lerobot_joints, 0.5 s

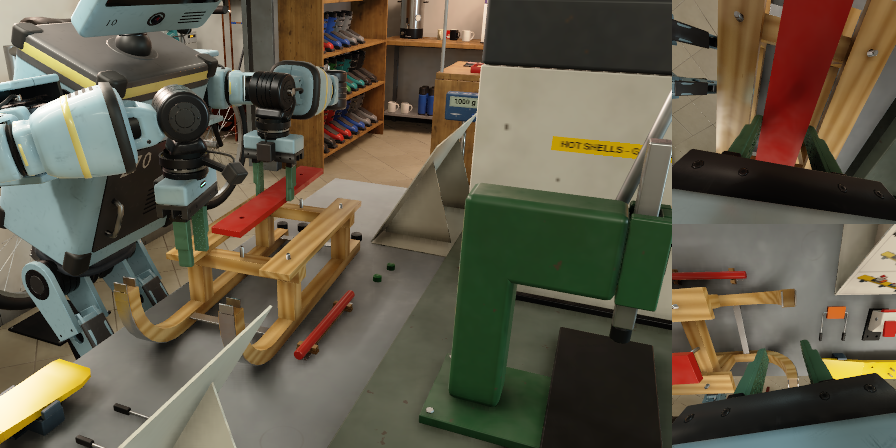R joints 123 64 -89 110 -82 98 35, 453 -336 1053, 1 1 -100, 21 -98 -1, 46. L joints 113 18 -81 109 94 -99 5, 397 21 1025, -1 0 -100, 100 5 -1, 57. Torso joints 443. Base. Camera 973 -1022 1436, -36 85 -38, 92 39 1
{"right_j1.pos": 123.1, "right_j2.pos": 64.1, "right_j3.pos": -88.7, "right_j4.pos": 110.1, "right_j5.pos": -81.6, "right_j6.pos": 97.9, "right_j7.pos": 34.8, "right_grip.pos": 41, "left_j1.pos": 112.8, "left_j2.pos": 17.7, "left_j3.pos": -80.8, "left_j4.pos": 109.3, "left_j5.pos": 93.9, "left_j6.pos": -98.7, "left_j7.pos": 4.5, "left_grip.pos": 52, "t1.pos": 442.7, "forward.pos": 0.0, "left.pos": 0.0, "turn_left.pos": 0.0}

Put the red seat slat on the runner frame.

{"right_j1.pos": 123.1, "right_j2.pos": 64.2, "right_j3.pos": -88.7, "right_j4.pos": 110.1, "right_j5.pos": -81.6, "right_j6.pos": 97.9, "right_j7.pos": 34.8, "right_grip.pos": 41, "left_j1.pos": 110.9, "left_j2.pos": 14.4, "left_j3.pos": -82.5, "left_j4.pos": 106.1, "left_j5.pos": 90.8, "left_j6.pos": -96.9, "left_j7.pos": 4.2, "left_grip.pos": 43, "t1.pos": 442.7, "forward.pos": 0.0, "left.pos": 0.0, "turn_left.pos": 0.0}
